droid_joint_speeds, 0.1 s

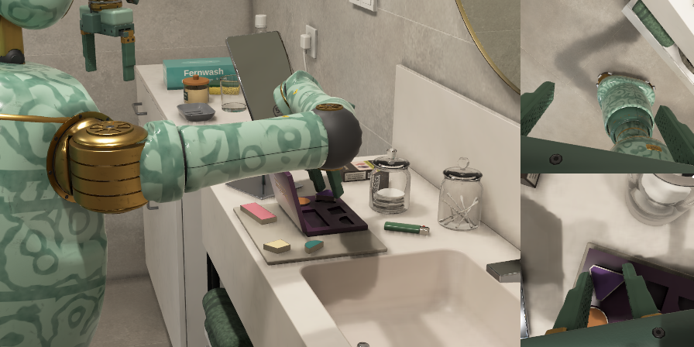R joints 102 28 -93 83 -136 89 33, 651 -146 44, 40 -1 -92, -2 -100 0, 34. L joints 136 50 -97 104 163 -130 103, 452 247 243, 0 0 -100, 0 -100 0, 110. Torso joints 257. Base. Camera -527 -1088 603, 68 65 -33, 69 -73 0

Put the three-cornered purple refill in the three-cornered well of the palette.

[-0.04, 0.00, -0.01, 0.00, -0.02, -0.04, 0.03, 0.73, 0.00, 0.00, 0.00, 0.00, 0.00, 0.00, 0.00, 0.00, 0.000, 0.000, 0.000, 0.00]
